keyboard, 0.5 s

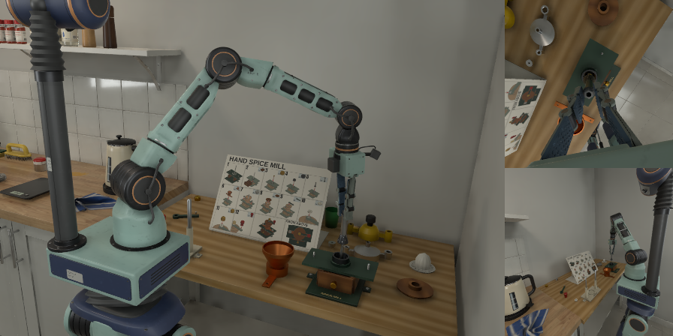R 282 466 1123, 8 100 3, 33 0 -94, 21. Base. Camera 706, 1 29 96, 100 -3 0

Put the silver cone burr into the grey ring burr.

> a1 f51 s1 x20
